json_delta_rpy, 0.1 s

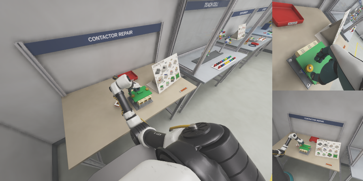R 511 -291 157, 0 0 -100, 40 -92 0, 36, tips 15 21 124, 24 72 125, 7 72 125, -10 40 66, -21 39 59. Base. Head -32 46. Camera 60 -45 709, 59 -36 -72, -52 -85 0

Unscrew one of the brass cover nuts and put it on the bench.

{"arm": {"position": {"x": 0.2, "y": 0.0, "z": -3.1}, "rotation": {"roll": 0.0, "pitch": 0.0, "yaw": -3.5}}}
